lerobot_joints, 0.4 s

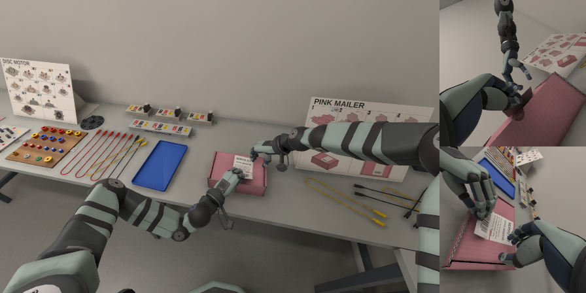R joints 122 14 27 89 -2 -17 -60, 566 -58 910, 0 1 -100, 51 86 1, 30, tips 13 18 105, 18 60 105, 3 61 105, -11 61 102. L joints 64 31 56 110 -72 31 -136, 502 1 887, 72 -41 -56, -49 28 -83, 0, tips 13 -36 105, 17 -45 105, 4 -44 104, -10 -44 101. Torso joints 710. Base. Head 10 47. Camera 134 15 1442, 67 12 -73, 17 -98 0
{"right_j1.pos": 121.8, "right_j2.pos": 14.3, "right_j3.pos": 27.1, "right_j4.pos": 89.0, "right_j5.pos": -2.3, "right_j6.pos": -17.2, "right_j7.pos": -60.4, "right_grip.pos": 37, "right_thumb_x.pos": 12.7, "right_thumb_y.pos": 18.3, "right_thumb_z.pos": 104.6, "right_index_x.pos": 17.6, "right_index_y.pos": 60.4, "right_index_z.pos": 105.1, "right_middle_x.pos": 3.3, "right_middle_y.pos": 60.6, "right_middle_z.pos": 105.0, "right_ring_x.pos": -10.9, "right_ring_y.pos": 61.1, "right_ring_z.pos": 102.0, "left_j1.pos": 63.6, "left_j2.pos": 30.7, "left_j3.pos": 55.9, "left_j4.pos": 109.9, "left_j5.pos": -71.5, "left_j6.pos": 31.2, "left_j7.pos": -136.4, "left_grip.pos": 0, "left_thumb_x.pos": 13.0, "left_thumb_y.pos": -36.4, "left_thumb_z.pos": 104.9, "left_index_x.pos": 17.5, "left_index_y.pos": -45.1, "left_index_z.pos": 104.9, "left_middle_x.pos": 4.3, "left_middle_y.pos": -43.7, "left_middle_z.pos": 104.4, "left_ring_x.pos": -9.7, "left_ring_y.pos": -43.5, "left_ring_z.pos": 100.8, "t1.pos": 709.7, "forward.pos": 0.0, "left.pos": 0.0, "turn_left.pos": 0.0, "pan.pos": 10.0, "tilt.pos": 47.1}

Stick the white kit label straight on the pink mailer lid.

{"right_j1.pos": 115.4, "right_j2.pos": 6.3, "right_j3.pos": 30.2, "right_j4.pos": 79.7, "right_j5.pos": -1.1, "right_j6.pos": -16.7, "right_j7.pos": -56.4, "right_grip.pos": 37, "right_thumb_x.pos": 12.8, "right_thumb_y.pos": 18.1, "right_thumb_z.pos": 104.6, "right_index_x.pos": 17.6, "right_index_y.pos": 60.2, "right_index_z.pos": 105.2, "right_middle_x.pos": 3.3, "right_middle_y.pos": 60.4, "right_middle_z.pos": 105.0, "right_ring_x.pos": -11.0, "right_ring_y.pos": 61.5, "right_ring_z.pos": 101.9, "left_j1.pos": 63.7, "left_j2.pos": 30.7, "left_j3.pos": 55.9, "left_j4.pos": 110.0, "left_j5.pos": -71.3, "left_j6.pos": 31.3, "left_j7.pos": -136.3, "left_grip.pos": 0, "left_thumb_x.pos": 14.1, "left_thumb_y.pos": -50.8, "left_thumb_z.pos": 99.5, "left_index_x.pos": 17.1, "left_index_y.pos": -34.9, "left_index_z.pos": 100.4, "left_middle_x.pos": 4.3, "left_middle_y.pos": -36.6, "left_middle_z.pos": 100.2, "left_ring_x.pos": -9.7, "left_ring_y.pos": -43.6, "left_ring_z.pos": 100.8, "t1.pos": 709.7, "forward.pos": 0.0, "left.pos": 0.0, "turn_left.pos": 0.0, "pan.pos": 9.8, "tilt.pos": 47.1}
